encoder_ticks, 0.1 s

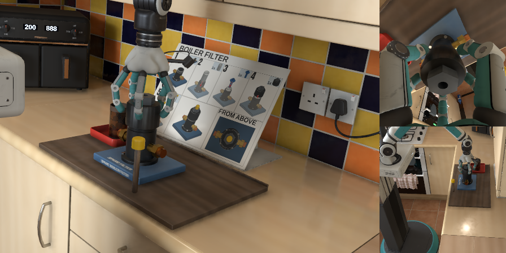R joints -22 42 98 0 40 -166, 576 207 166, 0 0 -100, -99 -15 0, 89, tips 0 -53 146, 50 -16 146, 31 42 147, -31 42 146, -50 -16 146. Torso joints 909. Base. Camera -62 -680 477, 63 71 -30, 76 -64 11
1799,2522,3168,2047,2502,154,89,0,-53,146,50,-16,146,31,42,147,-31,42,146,-50,-16,146,909,0,0,2048

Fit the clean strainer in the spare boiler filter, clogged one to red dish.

1799,2522,3168,2049,2502,146,87,0,-51,146,49,-15,146,30,41,147,-30,41,146,-48,-16,146,909,0,0,2048
